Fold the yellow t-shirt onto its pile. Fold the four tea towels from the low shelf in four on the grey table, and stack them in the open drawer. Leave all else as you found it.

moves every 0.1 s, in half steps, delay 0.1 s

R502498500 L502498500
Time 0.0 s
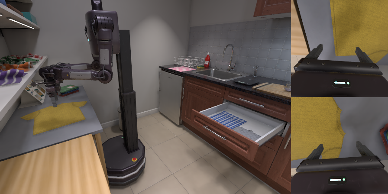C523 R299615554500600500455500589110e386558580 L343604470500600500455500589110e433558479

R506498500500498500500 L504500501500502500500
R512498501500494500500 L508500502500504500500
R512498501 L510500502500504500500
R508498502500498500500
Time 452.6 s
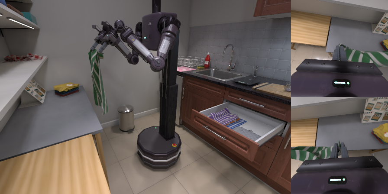C523 R390522548441571462449504586009e470551606 L422522495438571466449497586002e520544495

R503510505 L504510501
R504522507 L504522499500502500500
R505534512500502500500 L506534500
R505540514 L507540498500502502500
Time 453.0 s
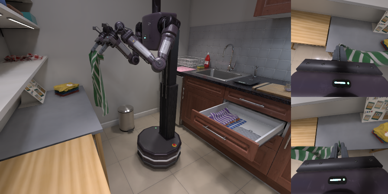C523 R390526549440571462449504586009e471552608 L422526494438571467450497586002e522545495

R502546515500502500500 L507546498
R502546515500504500500 L505546497500502500500
R503546513 L505548497500504500500
R503546513500502502500 L505546497
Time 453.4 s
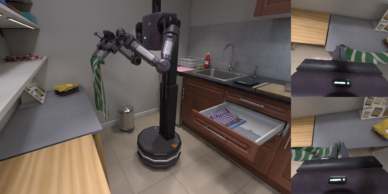C523 R391536552440571464451504587009e476554617 L423536493437571468451496587002e530548496

R503538513 L504536499500502500500
R504526509500502500500 L504524499500502500500
R503512505 L504512499
hold
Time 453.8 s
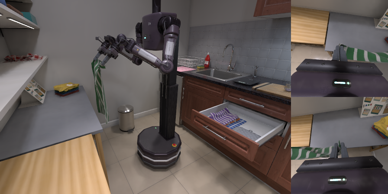C523 R391544554439571464453504588009e479555626 L424544493437571469453496588002e536550498

L502500500
hold
hold
R503498503
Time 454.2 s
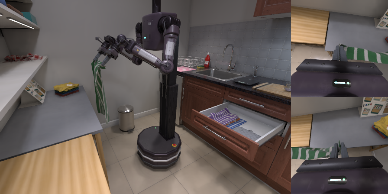C523 R391544554439571464453504588009e479555626 L424544493437571469452496588002e536550498

hold
hold
hold
hold
hold
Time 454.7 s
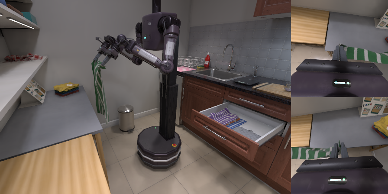C523 R391544555439571464453504588009e479555626 L424544493437571469453496588002e536550498

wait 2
B502500500
B508500500
B517500500
B526500500
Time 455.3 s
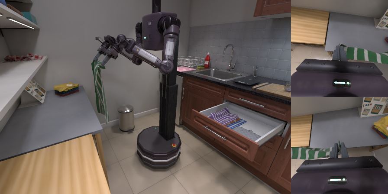C523 R390544554439570464453504588009e478555625 L423544493436570468453496588002e535550497

B533500501
B539500501
B544500500
B546500500
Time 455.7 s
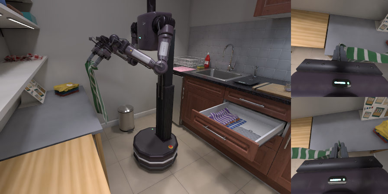C523 R377544547439571464452504588009e465555618 L410544485437571468452496588002e523550491

B547500501
B546500501
B543500500
B539500500
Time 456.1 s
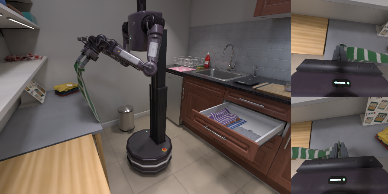C523 R359544536439571464452504588009e447555608 L392544475437571468452496588002e505550480

B534500501
B528500501
B520500500
B511500500
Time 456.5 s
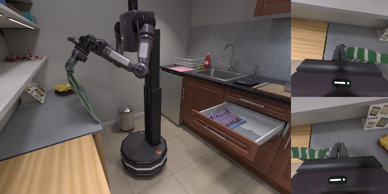C523 R345544528439571464452504588009e433555601 L378544467437571468452496588002e492550473

hold
hold
L505496503
hold
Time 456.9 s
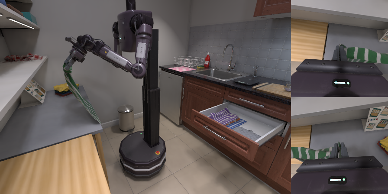C523 R343544527439571464452504588009e431555600 L377544466437571468452496588002e489550471

hold
hold
hold
hold
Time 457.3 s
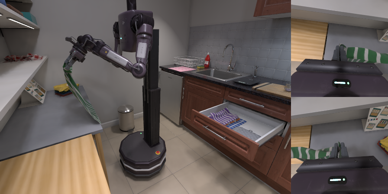C523 R343544527439571464452504588009e431555599 L376544466437571468452496588002e489550472

L507496504
R505498503
hold
hold
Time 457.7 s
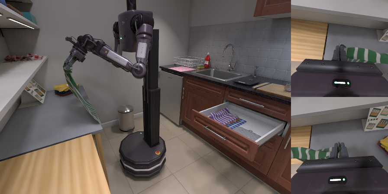C523 R343544527439571464452504588009e431555599 L377544466437571468452496588002e489550471

hold
R502498500
hold
hold
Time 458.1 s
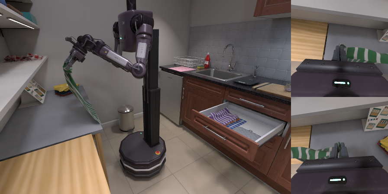C523 R343544527439571464452504588009e431555599 L377544466437571468452496588002e489550471

hold
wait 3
R500494500 L500496500
R500490502 L498494501
R498486501 L496492501
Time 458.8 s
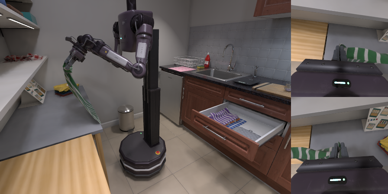C523 R343543527439571464452504588009e431555599 L376544466437571468452496588002e489550471

R496482501 L496490501
R494480500 L494486499
R494478500 L494486499
R494480500 L494488500
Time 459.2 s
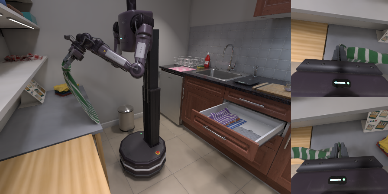C523 R341540527439571464452504588009e430555595 L375541466437571468452496588002e486550472

R496480501 L494488500
R496478501 L494488500
R496480501500502500500 L496488501
R496484501 L498490501
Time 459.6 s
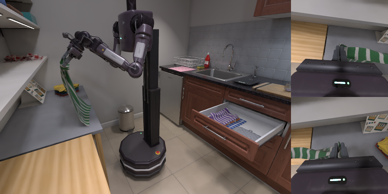C523 R340535527439571464452504588009e428554590 L373539465437571468452496588002e483549472

R498490501 L498492500
R500494500 L500494500500502500500
R502496500
L503498503500500500500
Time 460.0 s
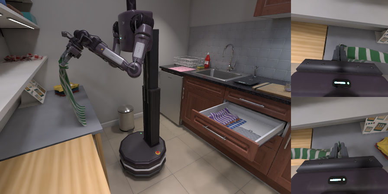C523 R339534527439571464453504588009e426554589 L372538465437571469453496588002e482549473

hold
hold
L502500500
hold
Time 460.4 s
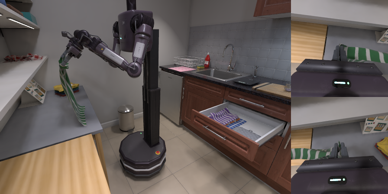C523 R339534527439571464453504588009e426554589 L372538465437571469452496588002e482549473

hold
hold
hold
hold
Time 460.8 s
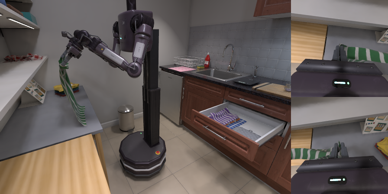C523 R339534527439571464453504588009e426554589 L372538465437571469452496588002e482549473

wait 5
R500502500 L498502500
R495508497500500502500 L495508497500500502500
R491516496499500504500 L489514493497500503500
R487522493497500505500 L485522492497502505500
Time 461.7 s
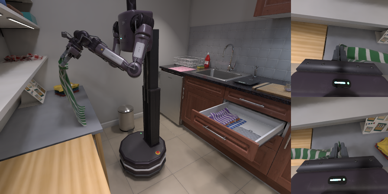C523 R338535527439570464453503588009e426554590 L371539465436571469453496588002e482549473

R484528492496502507500 L480526489496502507500
R480532489496502507500 L476530488496500507500
R474538487496502509500 L473536485496500509500
R471540484496502509500 L469540484495502511500
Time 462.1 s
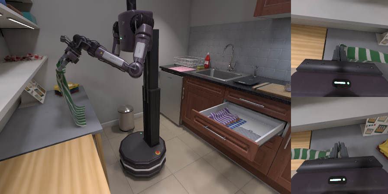C523 R334541524435567464454503589009e423553598 L366545462433567467453497588002e483549471

R471540484496502509500 L467542483496502509500
R471540484493502511500 L468540481496502509500
R471540484493502511500 L467538483495502511500
R471538484496500509500 L467538483495502511500
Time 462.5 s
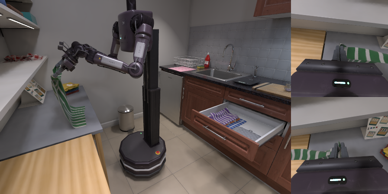C523 R327551521430560462455504589009e416550609 L358555458428561465454497589002e484549471

R471538484496502509500 L468538481496502509500
R469538484496502509500 L465538483496502509500
R467536485495502511500 L465538483496500509500
R469538486496502509500 L465538483496500509500
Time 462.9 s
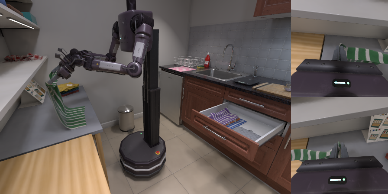C523 R319560517425554461456504590009e412548611 L350564454424554464456497590002e482549471

R471538484 L465536485498502508500
R469536484499500504500 L467536483
R467536483 L467536483500502502500
R467538483498502501500 L465538483
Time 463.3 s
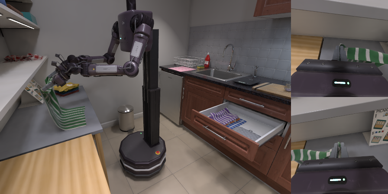C523 R311569513422549461457503590009e410547606 L342573450421549464456496590002e476547472

R467538485498502501500 L463536484500500502500
R467536485500500502500 L463536484499500504500
R465534485499500504500 L465536485
R467534485 L465534485500502502500
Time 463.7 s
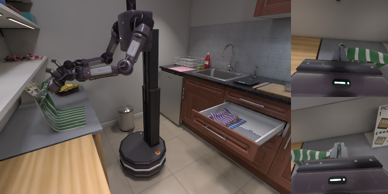C523 R303578509421548461457504590009e406546599 L333582446420548464457496590002e467544474

R470530486500502502500 L467530485
R472526489 L470528486500500502500
R476522490 L476522488498500501500
R481516493500500502500 L482516491
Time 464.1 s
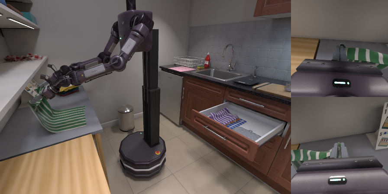C523 R295585506420546461458503591009e403543590 L324589442419546464458496590002e455538477

R489510495 L489510495
R492506498 L494504499
L502500500
R502498499 L506496500500500502500
